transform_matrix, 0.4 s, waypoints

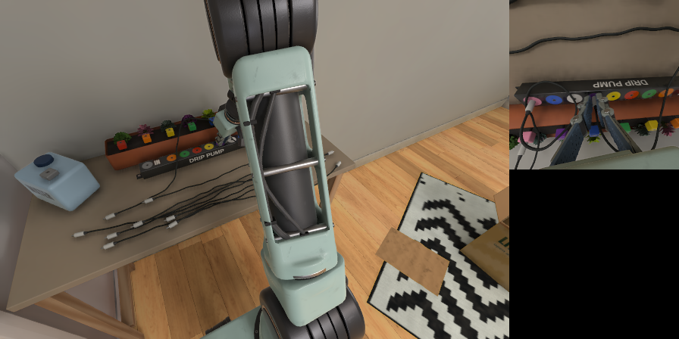R 624 -77 843, 54 11 -84, -27 96 -5, 11. Base. Camera -9 100 1348, 63 -30 -71, -43 -90 0
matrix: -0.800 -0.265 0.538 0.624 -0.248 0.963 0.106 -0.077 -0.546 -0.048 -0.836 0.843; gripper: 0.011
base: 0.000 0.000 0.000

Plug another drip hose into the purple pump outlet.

matrix: -0.808 -0.264 0.528 0.624 -0.248 0.963 0.101 -0.078 -0.535 -0.049 -0.844 0.836; gripper: 0.000
